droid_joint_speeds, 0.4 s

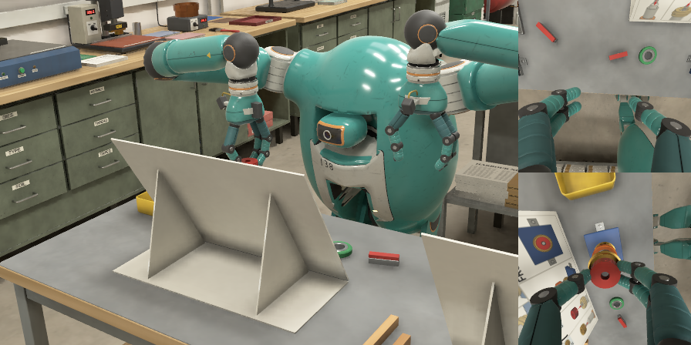R joints 111 53 -64 108 105 -99 -89, 429 -78 160, 0 1 -100, -98 18 0, 33, tips 0 -26 145, 12 25 146, -12 24 146. L joints 106 93 -56 123 -63 103 -30, 363 278 206, 0 0 -100, -1 -100 0, 68, tips 0 43 146, 12 -42 146, -12 -42 146. Torso joints 438. Base. Camera 1498 726 637, -76 -55 -35, -57 82 -5

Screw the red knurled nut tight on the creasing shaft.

[0.12, 0.04, -0.18, 0.01, 0.06, 0.12, 1.95, 0.85, 0.000, -0.005, 0.003, 0.000, 0.007, 0.002, 0.000, 0.003, 0.003, -0.01, 0.00, -0.01, 0.00, -0.01, -0.01, 0.00, 0.46, 0.000, 0.000, 0.000, 0.000, 0.000, 0.000, 0.000, 0.000, 0.000, 0.002, 0.000, 0.000, 0.000]
